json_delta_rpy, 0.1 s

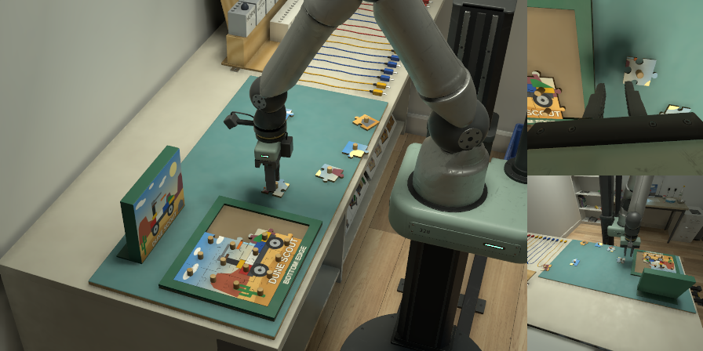R 100 -367 71, 0 4 -100, -99 -12 0, 27. Camera 1342 67 1115, -74 -27 -62, -34 94 -1

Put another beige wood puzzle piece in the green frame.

{"arm": {"position": {"x": -9.0, "y": -1.8, "z": -3.2}, "rotation": {"roll": -1.0, "pitch": 0.3, "yaw": -2.2}}}
